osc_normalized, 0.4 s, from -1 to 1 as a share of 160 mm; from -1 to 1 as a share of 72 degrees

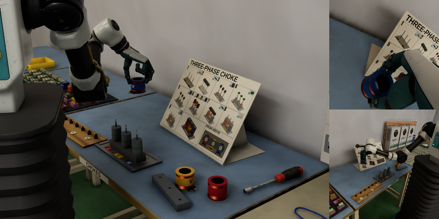R 528 -382 194, 0 0 -100, 17 -99 0, 47, tips 15 16 124, 24 78 126, 6 77 126, -10 42 56, -22 42 51. Base. Camera -1031 -297 663, 93 -11 -35, -12 -99 -1

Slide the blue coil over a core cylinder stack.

[-0.045, 0.023, 0.043, 0.000, -0.002, -0.119, 0.34, 0.000, 0.000, 0.000, 0.000, 0.000, 0.000, 0.000, 0.000, 0.000, 0.000, 0.000, 0.000, 0.000, 0.000, 0.000, 0.000, 0.000, 0.000]
